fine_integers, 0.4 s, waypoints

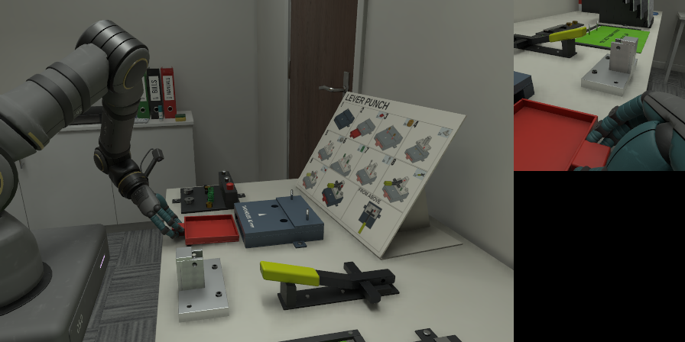R 300 266 24, 66 0 -75, -1 -100 0, 23, tips 12 21 104, 18 57 105, 3 57 105. Base. Camera 329 -493 385, 18 93 -31, 98 -19 -1
30007,26573,2366,29387,-112,11066,2304,1248,2133,10429,1771,5663,10524,315,5732,10465,0,0,0

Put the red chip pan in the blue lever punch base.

29690,26179,2327,29270,-186,11393,778,1432,3633,10013,1737,4586,10222,334,5258,10300,-6,4,1
